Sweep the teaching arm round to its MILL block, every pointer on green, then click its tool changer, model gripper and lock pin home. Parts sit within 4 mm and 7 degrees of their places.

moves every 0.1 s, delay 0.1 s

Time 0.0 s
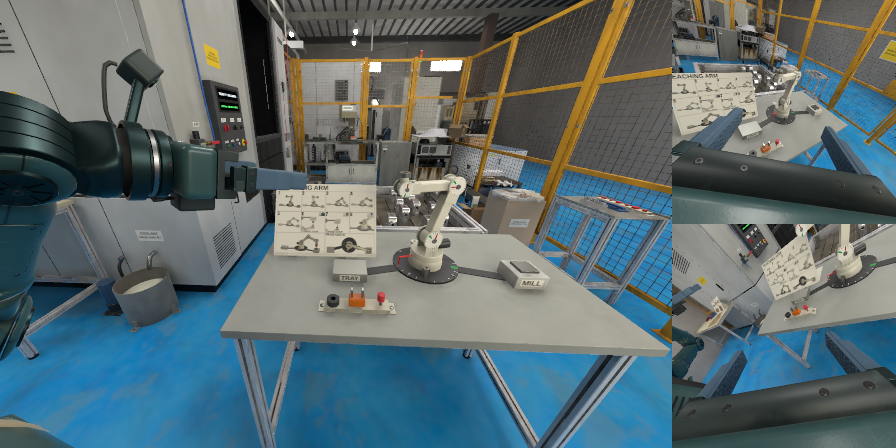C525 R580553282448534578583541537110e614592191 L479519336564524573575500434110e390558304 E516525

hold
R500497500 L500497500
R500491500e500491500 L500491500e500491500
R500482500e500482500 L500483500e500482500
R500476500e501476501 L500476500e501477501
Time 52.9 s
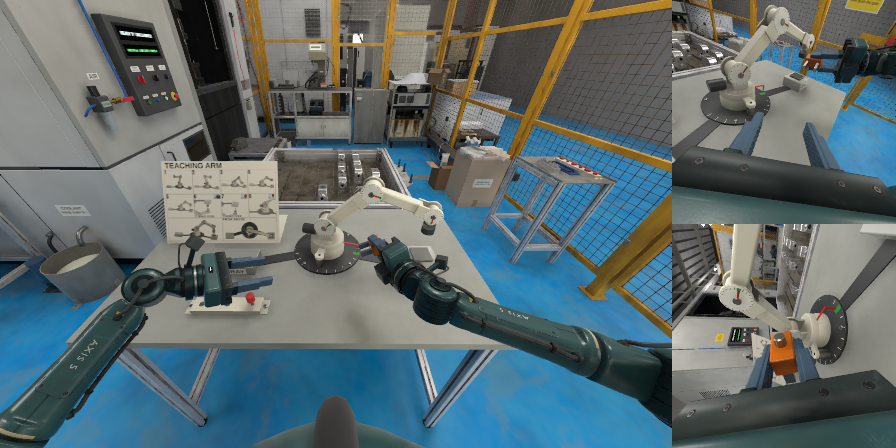C536 R528598365469521593538592492028e609583278 L460604346581533548549503413056e394602251 E500536

R520511502500504481500 L478517496491492514500
R520511502499504482500 L478515496490492513500
R520511502499503482500 L477514496490493513500
R520511503500503482500 L476512496490493513500
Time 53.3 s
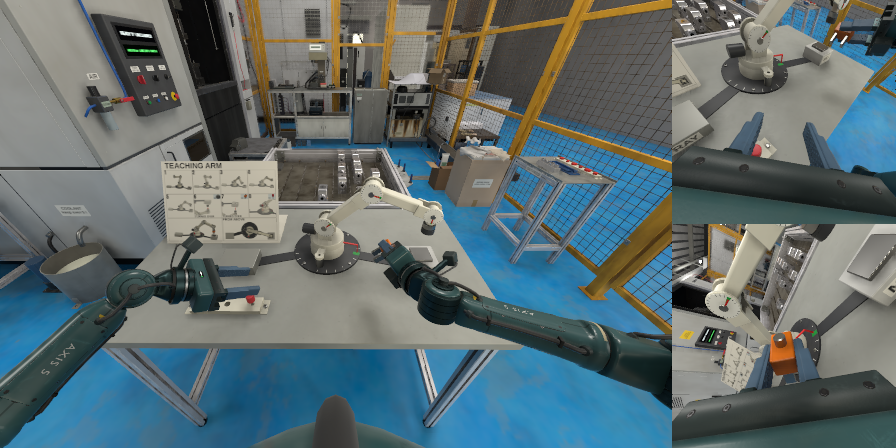C536 R536602366481529594562578488028e611579279 L450611344567555550559503419056e387595248 E500536

R520511503500504482500 L476510496489492512500
R520510502500504482500 L476509496488492512500
R520510502500504482500 L477510496488493512500
R521510502500504482500 L483513500490494510500
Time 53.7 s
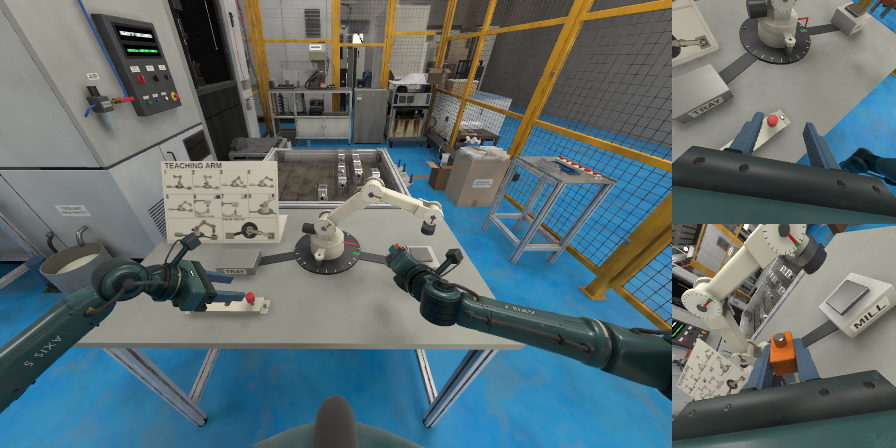C536 R545607367495533594580558484028e612577280 L439615343550573546567502426056e382588250 E500536

R520509502500504482500e500495504 L494518505494496506500
R520509502500504482500 L502518507497498503500
R520510502500504482500 L503513505498499501500
R520510502500503482500 L501507503
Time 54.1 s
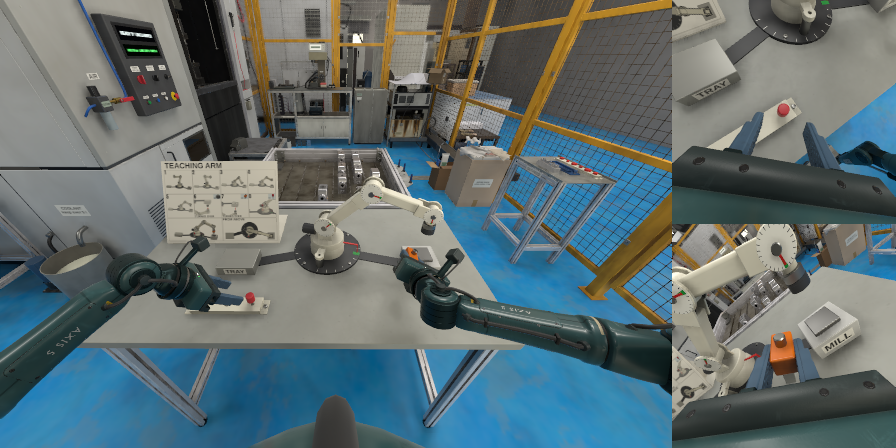C536 R554611368509532594591535479028e612576281 L437622344541581542571501429056e383589254 E500536

R520509503500503482500
R522508509500504482500
R524509520500504482500
R524507532501503486500
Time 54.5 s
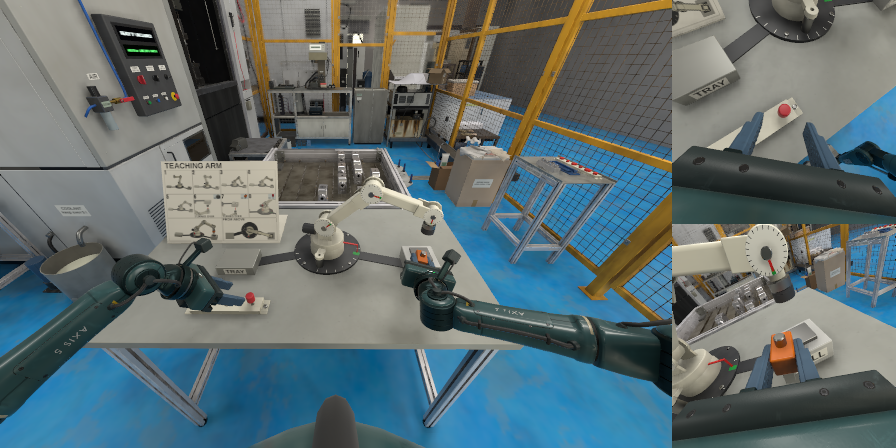C536 R563615371523528593596509474028e611576282 L437623345541581542571501429056e384590255 E500536

R520504541500501492500
R515501540500500496500
R510500531
R505499520
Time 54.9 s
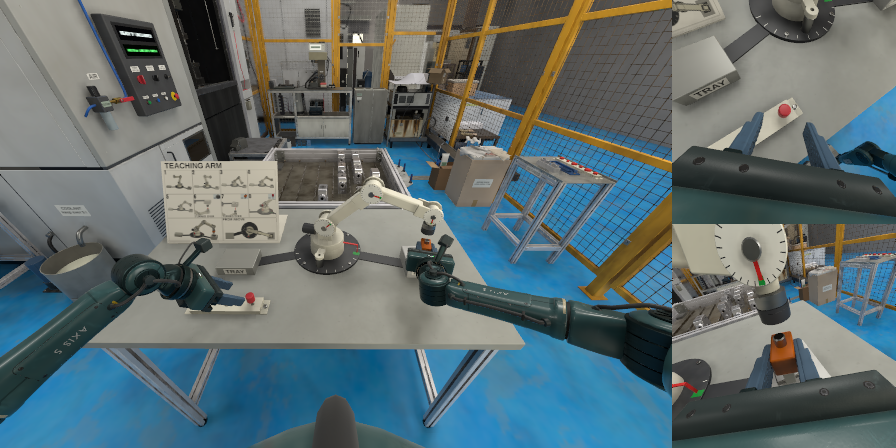C536 R571617386528525593596497472028e607576287 L437623345541581542571501429056e384589255 E500536

R503499512
R501499506
hold
R500500501
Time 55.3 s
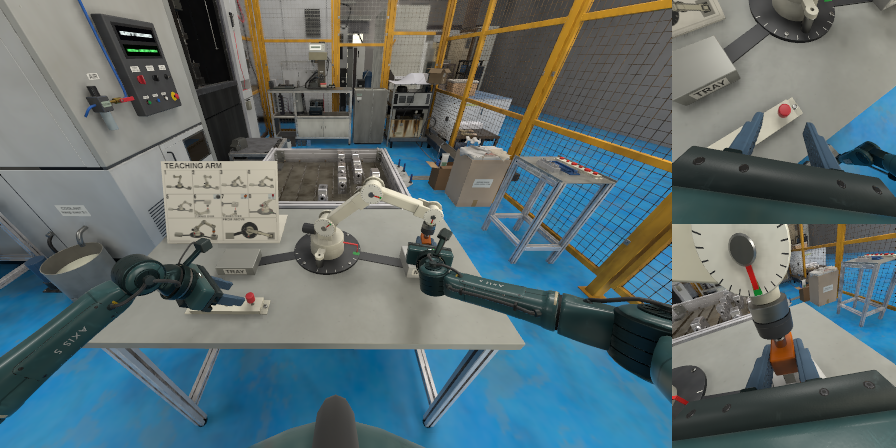C536 R573616391528525593596498472028e605575289 L437623345541581542571501429056e384589255 E500536

hold
hold
hold
R500496500 L505510505499500501486
R499494501 L510519510498500501500
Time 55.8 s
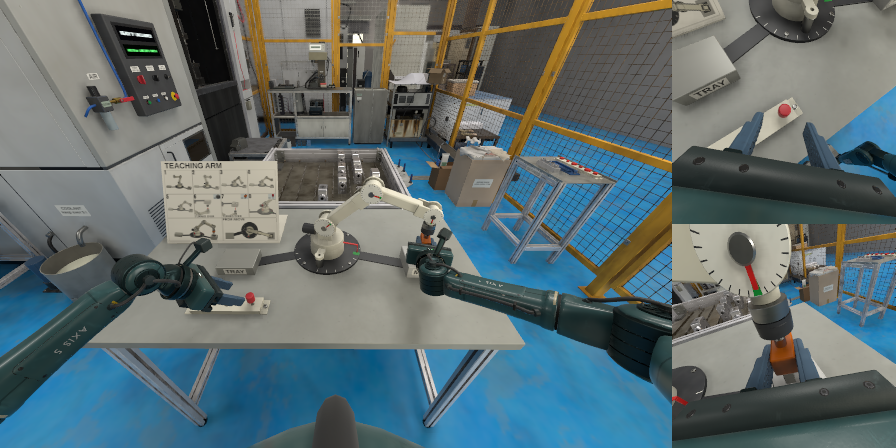C536 R573617391528525593596498472028e605575289 L437623345541581542571501429056e384589255 E500536

R500493502501500500500 L511521511
R500493501 L509517509
R500492500 L507514507
R500493499 L506511506
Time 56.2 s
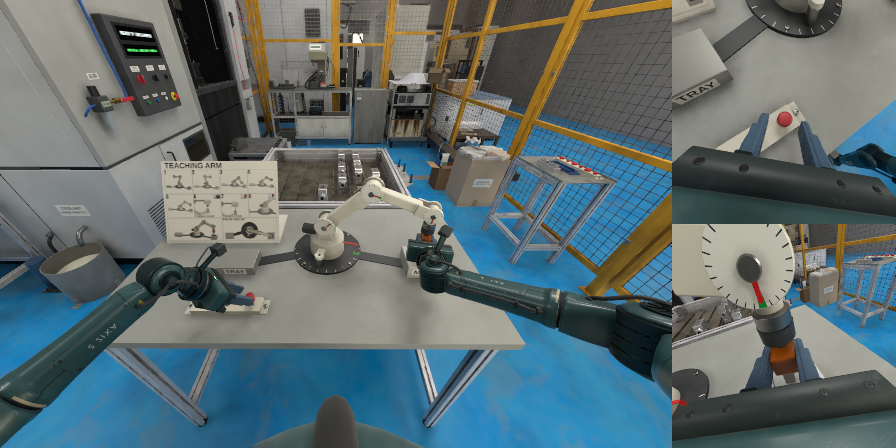C536 R572614392527525593596498472028e605574289 L441631349540582540571500429042e389594259 E500536

R500493500 L504507503
R500494500e502494502
R500496500
R500497500
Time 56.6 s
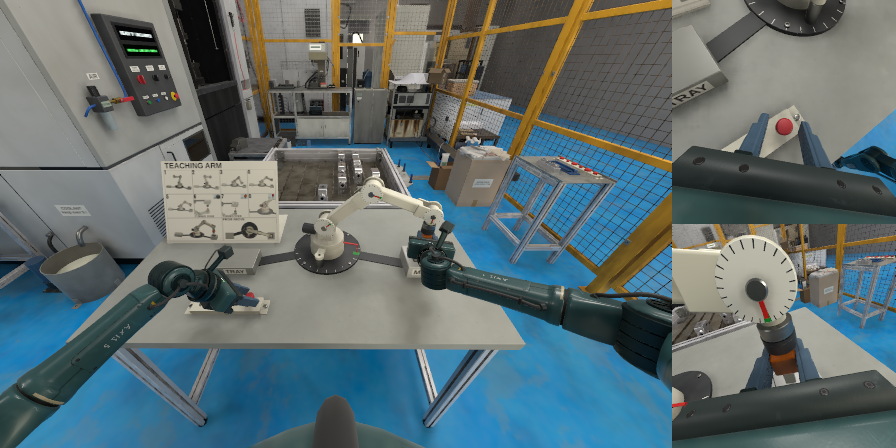C536 R572611392527525593596498472028e606573289 L443634350540582540571500429042e391595260 E500536

hold
hold
L500500500500501500500
R500497500
R500496500
